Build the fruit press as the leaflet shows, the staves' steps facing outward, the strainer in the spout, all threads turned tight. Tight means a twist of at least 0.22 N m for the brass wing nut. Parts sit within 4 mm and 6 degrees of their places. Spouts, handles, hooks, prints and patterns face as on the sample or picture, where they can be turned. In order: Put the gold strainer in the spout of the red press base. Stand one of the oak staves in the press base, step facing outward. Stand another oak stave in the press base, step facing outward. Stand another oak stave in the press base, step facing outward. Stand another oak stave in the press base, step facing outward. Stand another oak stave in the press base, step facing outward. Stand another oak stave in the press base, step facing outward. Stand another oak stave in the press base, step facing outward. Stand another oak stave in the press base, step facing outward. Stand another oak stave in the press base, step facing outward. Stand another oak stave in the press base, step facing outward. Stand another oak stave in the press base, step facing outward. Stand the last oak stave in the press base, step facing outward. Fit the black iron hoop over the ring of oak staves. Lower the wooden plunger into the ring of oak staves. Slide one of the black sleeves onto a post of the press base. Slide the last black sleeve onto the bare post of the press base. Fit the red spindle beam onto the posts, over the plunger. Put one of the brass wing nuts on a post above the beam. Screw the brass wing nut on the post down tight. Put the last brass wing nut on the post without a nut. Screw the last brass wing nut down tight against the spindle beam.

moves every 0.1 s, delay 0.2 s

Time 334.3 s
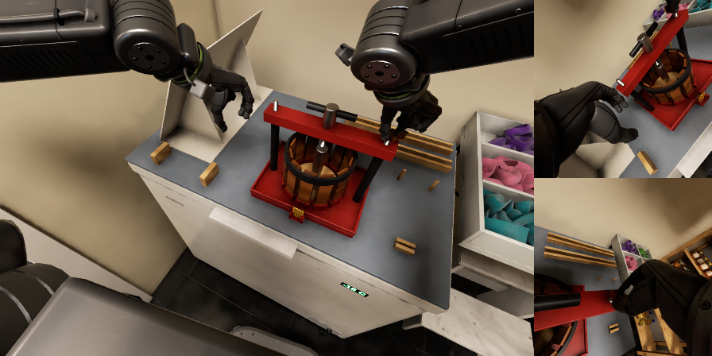C553 R556572334504600501592496540007t512526604i513553605m506538553r491536547l482535543e574494270 L484572342501600500433501426039t513487605i520436605m505435605r491466555l482467550e396528301 E517552

R501505499
hold
R501499498
hold
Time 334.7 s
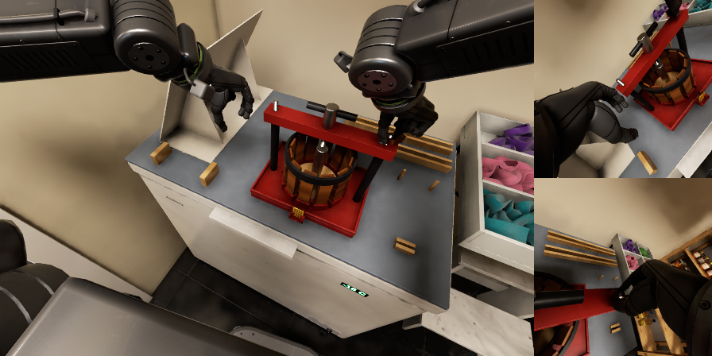C553 R556574334504600502592496540007t512526604i513552605m506538553r491536547l482535543e574495271 L484572342501600501433501426039t513487605i520436605m505435605r491466555l482467550e396528301 E517552

hold
Rt501511497i501490497
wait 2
R502499499t501507498i501494498
R503498498500500501500t500501500i500499500
R504497496499500503500t500499500i500501500
